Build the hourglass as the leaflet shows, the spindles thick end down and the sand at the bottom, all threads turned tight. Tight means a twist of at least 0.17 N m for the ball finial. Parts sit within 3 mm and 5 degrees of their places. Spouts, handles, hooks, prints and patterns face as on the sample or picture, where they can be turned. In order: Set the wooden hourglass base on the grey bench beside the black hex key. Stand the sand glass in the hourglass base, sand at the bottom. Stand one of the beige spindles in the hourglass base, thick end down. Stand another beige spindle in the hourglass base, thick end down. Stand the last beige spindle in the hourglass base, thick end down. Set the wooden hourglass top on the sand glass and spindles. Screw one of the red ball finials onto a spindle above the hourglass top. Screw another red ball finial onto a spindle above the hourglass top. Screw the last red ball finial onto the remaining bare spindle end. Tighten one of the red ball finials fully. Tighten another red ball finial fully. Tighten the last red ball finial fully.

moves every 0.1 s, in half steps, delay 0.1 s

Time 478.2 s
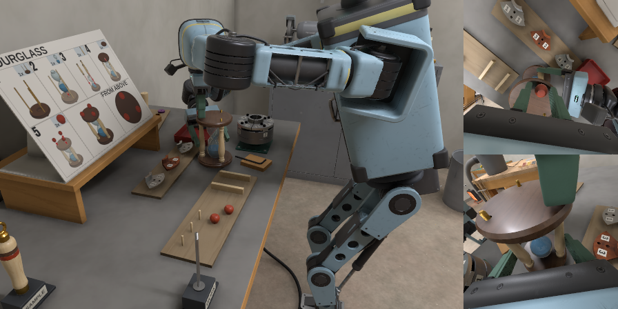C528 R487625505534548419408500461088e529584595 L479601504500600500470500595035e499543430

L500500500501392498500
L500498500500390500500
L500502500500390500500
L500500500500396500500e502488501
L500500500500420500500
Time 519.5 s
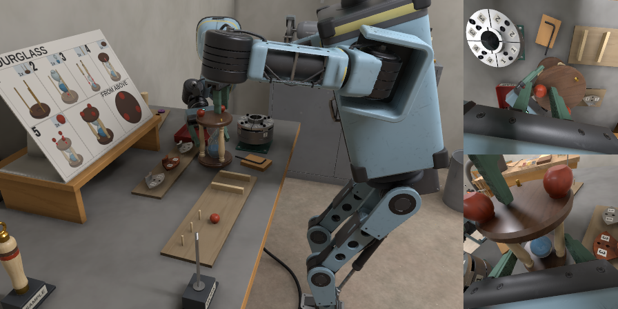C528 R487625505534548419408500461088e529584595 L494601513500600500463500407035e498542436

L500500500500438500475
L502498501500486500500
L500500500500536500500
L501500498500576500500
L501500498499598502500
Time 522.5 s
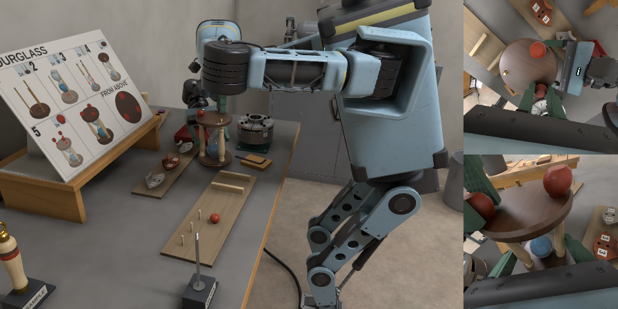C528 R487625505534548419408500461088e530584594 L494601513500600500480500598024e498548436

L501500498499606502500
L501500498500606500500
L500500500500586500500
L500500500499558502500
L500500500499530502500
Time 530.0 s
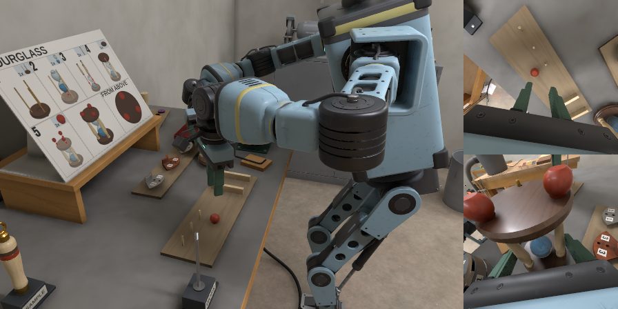C528 R487625505534548419408500461088e530583595 L492620429500600500462500593034e545556375

L499536487
L498518499
hold
L502500501
hold
hold
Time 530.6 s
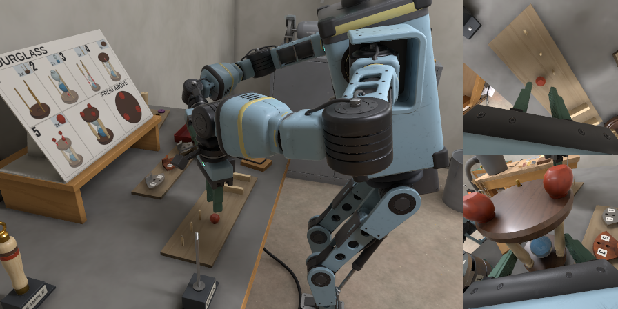C528 R487625505534548419408500461088e530583595 L492627426500600500462500593034e547557374

hold
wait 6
L498520499
L498538499
L498544499
L500538500
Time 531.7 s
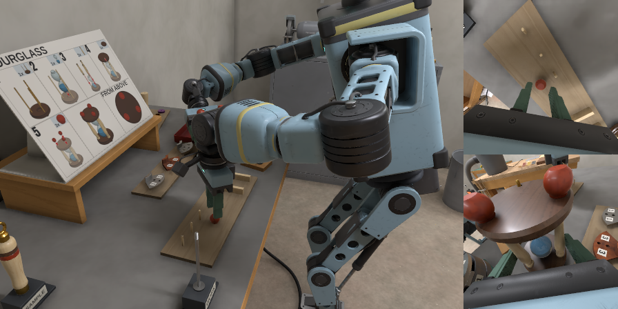C528 R487625505534548419408500461088e530584595 L492632426500600500462500593034e546558375

L500528500
L500518500
L500510500
hold
hold
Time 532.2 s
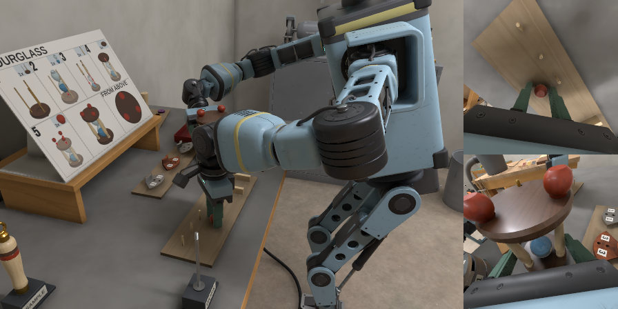C528 R487625505534548419408500461088e530583595 L492638426500600500462500593034e545559376

hold
hold
hold
hold
hold
hold
L501500498500500500481
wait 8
L500480500500498500500
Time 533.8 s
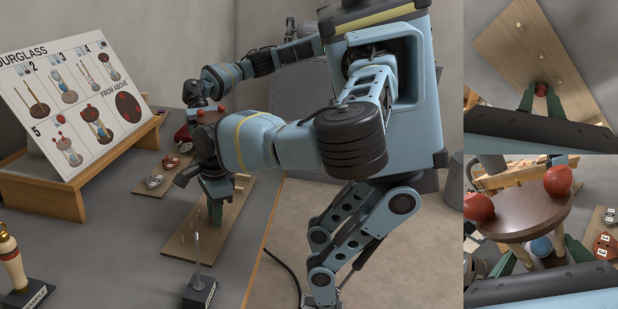C528 R487625505534548419408500461088e530583595 L492638426500600500462500593024e545559375

L500460503500490500500
L501452513500462500500
L501452526500432500500e490488503
L502456538500418500500e478488509
L502460548501414498500e469490515
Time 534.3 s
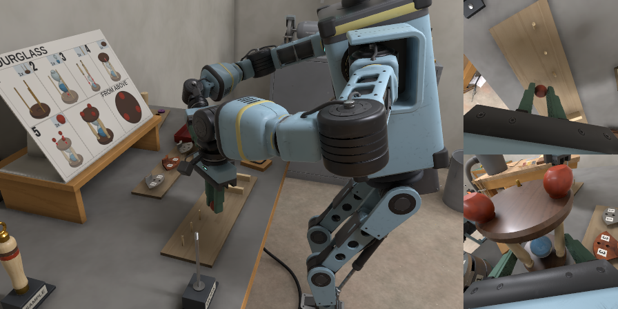C528 R487625505534548419408500461088e530584595 L492628429500600500438500578024e545557375

L504466555501412498500
L503468557502410501500
L503472560502410501500
L503472560501410498500
L503472560501412498500
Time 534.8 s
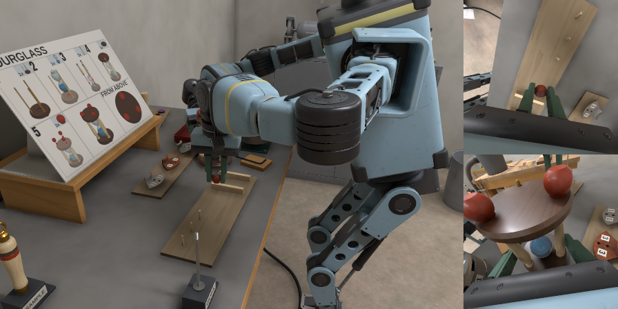C528 R487625505534548419408500461088e529584595 L493619443500600500400500506024e536556380

L502472558500410500500
L503474557500410500500e457488535
L502472558503410500500e460486535
L503472560503410500500e459488539
L505474558501412498500e459490539
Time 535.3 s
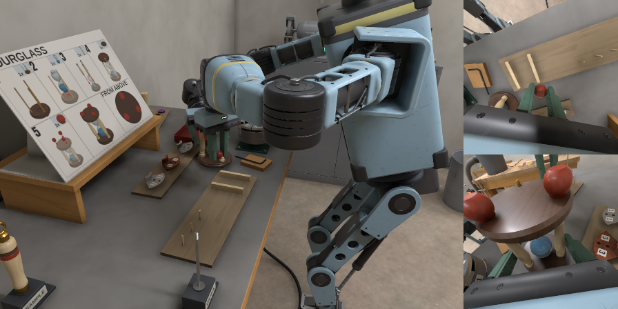C528 R487625505534548419408500461088e530583594 L493611460500600500429500429024e524553389

L502470558500412500500e459486542
L502472558500410500500e461486543
L503472560500410500500e464484543
L505472558501410498500e466484547
L503472557503412500500e469482549
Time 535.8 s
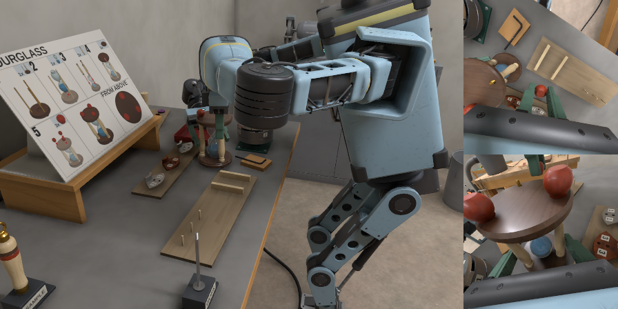C528 R487625505534548419408500461088e529584595 L494603476500600500506500400024e513550401

L502472558500412500500e469480552
L503472560500410500500e470480557
L505474558500412500500e475480551
L503482550501424498500e480482547
L502490538501442498500
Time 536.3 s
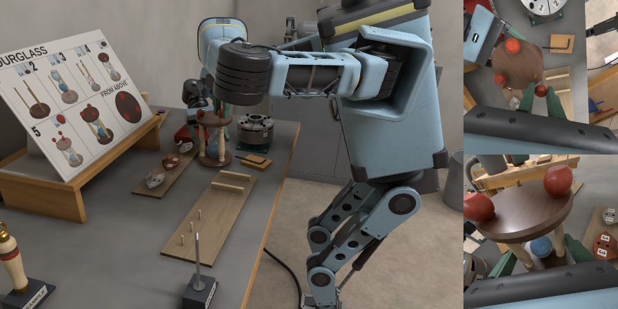C528 R487625505534548419408500461088e529584595 L495596492500600500578500438024e504544416

L501504523502462501500
L500514510502480501500
hold
hold
L500500500500500500500
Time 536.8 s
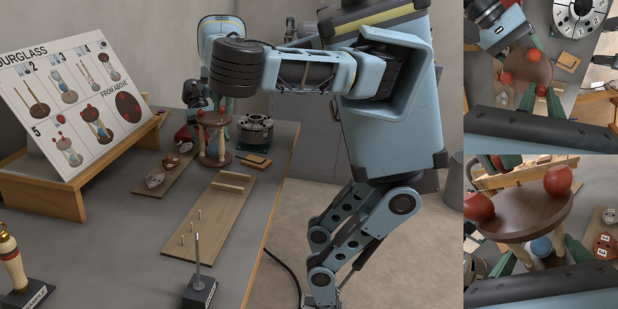C528 R487625505534548419408500461088e530584595 L495596498500600500594500465024e502544421

hold
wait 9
L500502493
L497504488
L497506488
L499506492
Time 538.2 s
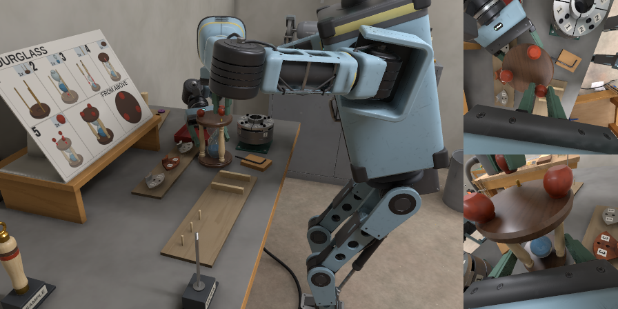C528 R487625505534548419408500461088e530584595 L494597496500600500594500465024e503544420

L500508497
L500510500
L500512500
L500510500
L500506500
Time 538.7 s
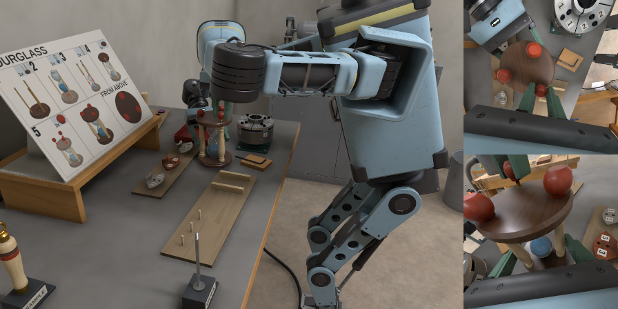C528 R487625505534548419408500461088e530584595 L494599495500600500594500465024e503545419

L501504498
hold
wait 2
L501504498498512499500
L501504498498532499500
L501504498497564500500
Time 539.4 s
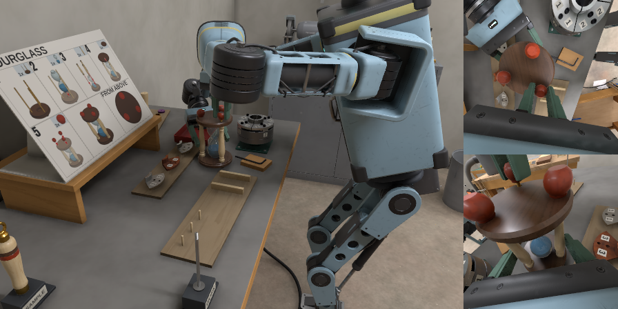C528 R487625505534548419408500461088e529584595 L494600495500600500591500459024e503546419

L500504497499594502500
L500502500500608500500e500502500
L500498500500608500500
L500498500499608502500
L500498500499610502500
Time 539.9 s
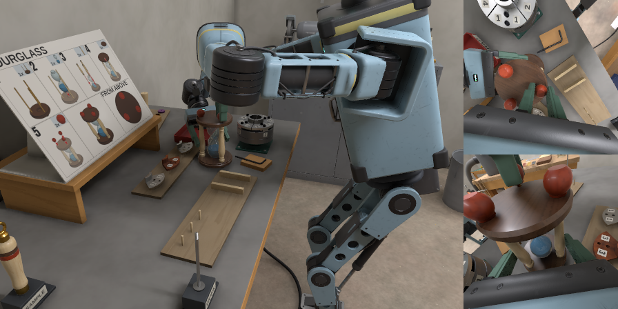C528 R487625505534548419408500461088e529584595 L494600495500600500524500403024e503547419

L501498498500610500500e500502500
L501498498500608500500
L501498498499608502500
L500498500499608502500
L500498500500608500500e500500500
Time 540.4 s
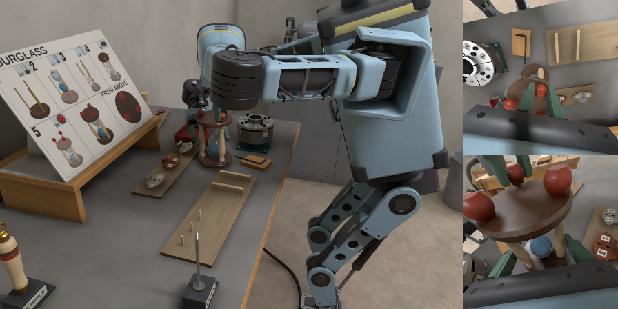C528 R487625505534548419408500461088e529584595 L494600495500600500429500430024e503549419

L500498500500610500500
L500498500499610502500
L501498498499610502500
L500498500500608500500e501500498
L500498500500608500500
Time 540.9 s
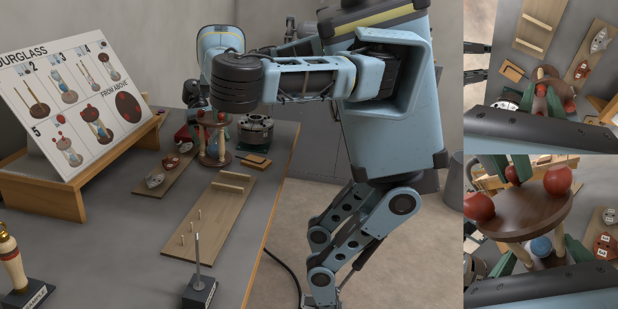C528 R487625505534548419408500461088e529584595 L494600495500600500403500526024e502550419

L500498500499608502500
L501500498499608502500
L501500498499610502500
L501500498498610499500e500498500
L501500498497610500500
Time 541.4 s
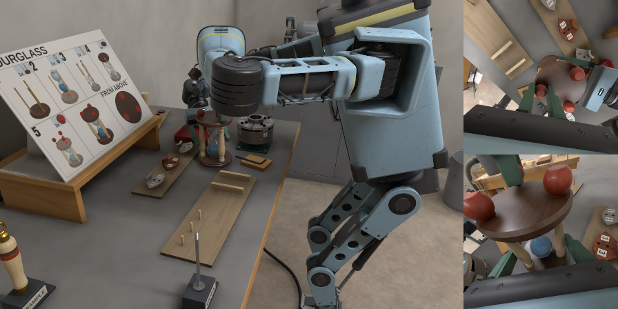C528 R487625505534548419408500461088e530584595 L494600495500600500472499596024e502552419

L501500498499608502500
L501500498499608502500
L501500498497608500500
L500500500497608500500e499498502
L500500500498604499500
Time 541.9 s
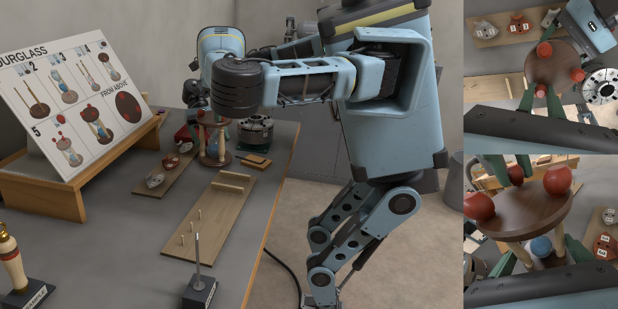C528 R487625505534548419408500461088e530584595 L494600495500600500568500573024e502553419

L501500498500578500500
L501500498500546500500
L501500498500522500500
hold
hold
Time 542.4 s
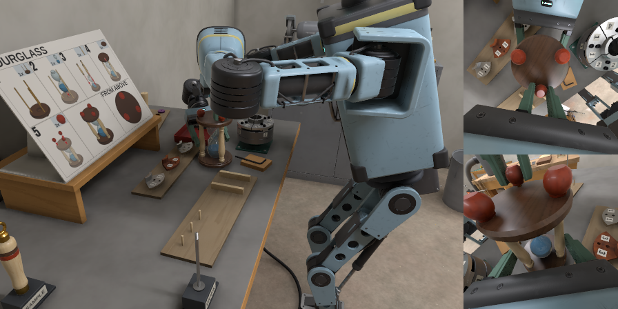C528 R487625505534548419408500461088e530584595 L494600495500600501595500530024e502553419

hold
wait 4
L500500500498482499511
L500500500498460499500
L500498500500430500500
L500498500500404500500e500492500
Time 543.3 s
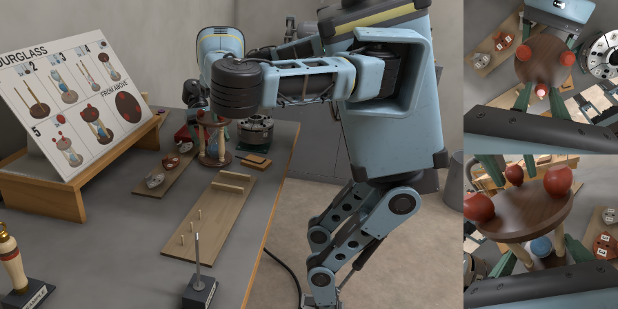C528 R487625505534548419408500461088e530584595 L494600495500600500587500549035e502553419

L500500500500394500500
L500500500500392500500
L500500500501392498500
L500500500503390500500e502492497
L500500500500390500500
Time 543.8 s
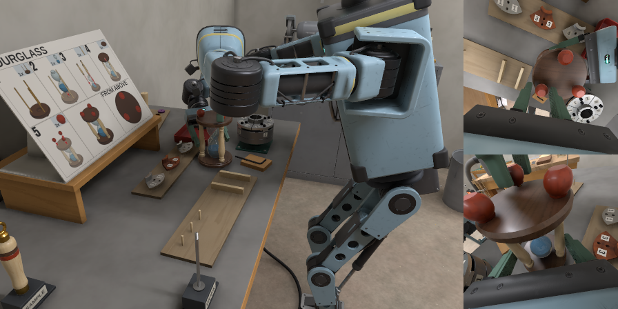C528 R487625505534548419408500461088e530584595 L494600495500600500504500600035e502552419

L500500500500392500500
L500502500501392498500
L500500500501392498500e500494500
L500500500500390500500
L500500500500390500500
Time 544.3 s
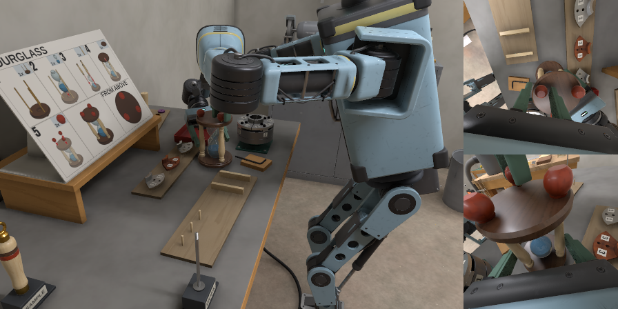C528 R487625505534548419408500461088e530584595 L494600495500600500416500555035e502551419

L500498500500392500500
L501500498501392498500e501492498
L501500498500392500500
L500500500500390500500
L502500501500390500500
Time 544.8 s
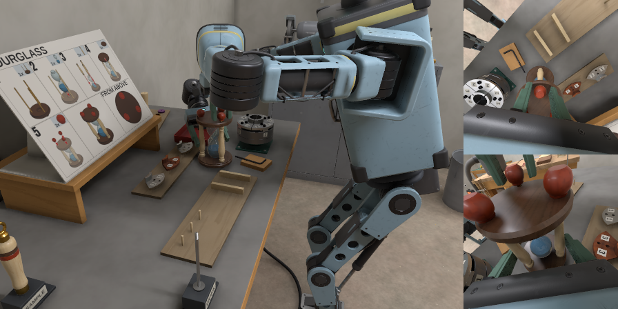C528 R487625505534548419408500461088e529584595 L494600495500600500410500456035e503549419

L500500500500392500500e501492498
L500500500502392501500
L500500500502390501500
L500500500501390498500
L500500500501392498500e501490498
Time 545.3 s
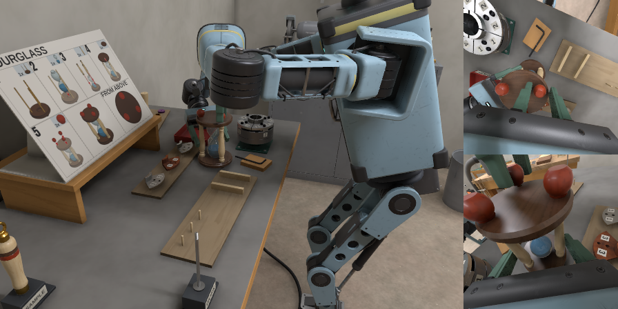C528 R487625505534548419408500461088e530584595 L494600495500600500493500400035e503548419

L500500500500392500500
L500498500500390500500
L500500500501392498500
L500500500501396498500
L500500500501420498500e501494498
